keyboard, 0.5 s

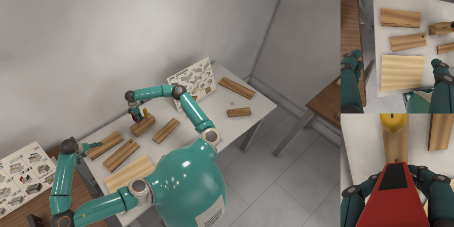R -256 1235 884, 1 100 1, 73 0 -68, 35, tips 0 -27 145, 12 24 146, -12 26 146. L -458 1071 541, 1 94 35, 79 -22 57, 126, tips 0 75 145, 12 -74 147, -12 -74 147. Base. Camera 1403, -1 80 60, 100 2 0

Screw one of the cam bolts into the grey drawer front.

R> d56 r76 s10 e12 x15
